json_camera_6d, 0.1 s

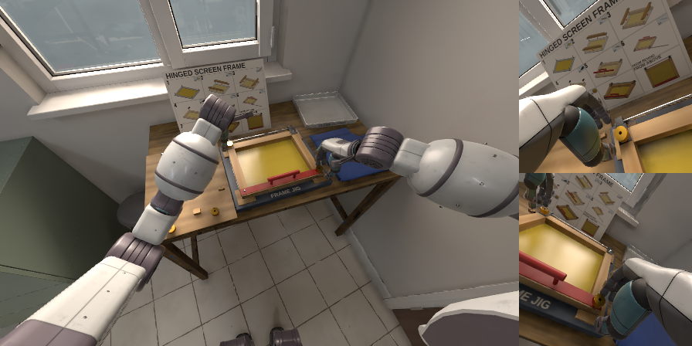R 242 -19 711, -1 59 81, -21 -79 57, 42, tips 22 27 153, 34 89 154, 9 89 155. L -157 -124 785, -1 59 81, 49 71 -51, 40, tips 21 -28 153, 34 -88 155, 9 -88 155. Base. Head -8 54. Camera 641, 0 -59 -80
{"right": {"position": [0.242, -0.019, 0.711], "rotation": [-0.977, 0.166, -0.134, -0.213, -0.794, 0.570], "gripper": 0.042, "thumb": [0.022, 0.027, 0.153], "index": [0.034, 0.089, 0.154], "middle": [0.009, 0.089, 0.155]}, "left": {"position": [-0.157, -0.124, 0.785], "rotation": [0.873, -0.389, 0.295, 0.488, 0.706, -0.514], "gripper": 0.040, "thumb": [0.021, -0.028, 0.153], "index": [0.034, -0.088, 0.155], "middle": [0.009, -0.088, 0.155]}, "base": [0.000, 0.000, 0.000], "head": [-0.134, 0.935]}

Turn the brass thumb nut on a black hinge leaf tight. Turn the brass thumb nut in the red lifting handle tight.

{"right": {"position": [0.241, -0.018, 0.711], "rotation": [-0.977, 0.166, -0.133, -0.213, -0.793, 0.570], "gripper": 0.042, "thumb": [0.022, 0.027, 0.153], "index": [0.033, 0.089, 0.154], "middle": [0.009, 0.090, 0.155]}, "left": {"position": [-0.160, -0.116, 0.797], "rotation": [0.897, -0.356, 0.261, 0.441, 0.723, -0.532], "gripper": 0.040, "thumb": [0.021, -0.028, 0.153], "index": [0.034, -0.088, 0.155], "middle": [0.009, -0.088, 0.155]}, "base": [0.000, 0.000, 0.000], "head": [-0.133, 0.935]}
